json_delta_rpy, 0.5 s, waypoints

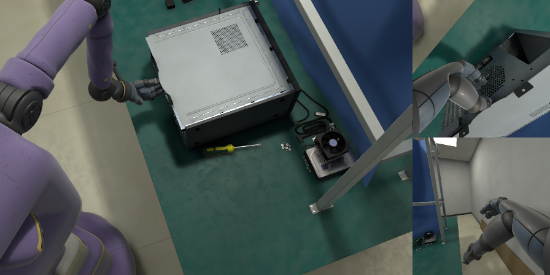R 470 -92 480, 21 76 -61, 92 6 39, 83, tips 17 -11 104, 26 92 107, 7 92 107. L 173 618 133, 71 70 -7, 6 4 100, 29, tips 17 -18 106, 26 -63 107, 7 -63 107. Camera 563 15 1400, -13 37 -92, 91 42 3

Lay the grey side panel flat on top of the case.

{"right": {"position": {"x": 0.0, "y": -0.3, "z": -0.1}}, "left": {"position": {"x": -4.5, "y": -4.7, "z": -4.6}, "grip": 0.41, "thumb": {"thumb_x": 0.5, "thumb_y": 5.6, "thumb_z": -0.1}, "index": {"index_x": 0.0, "index_y": -0.5, "index_z": -0.1}, "middle": {"middle_x": 0.0, "middle_y": -0.4, "middle_z": 0.3}}}
